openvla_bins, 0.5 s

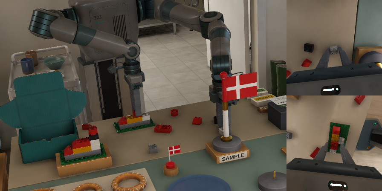R -27 61 1956, 10 93 36, -25 -32 91, 50. L 310 128 1826, 11 93 36, 33 31 -89, 39. Base. Camera 832, -10 -93 -36

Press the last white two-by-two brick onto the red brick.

89 106 151 123 85 111 100 126 123 125 129 128 128 0 128 128 128
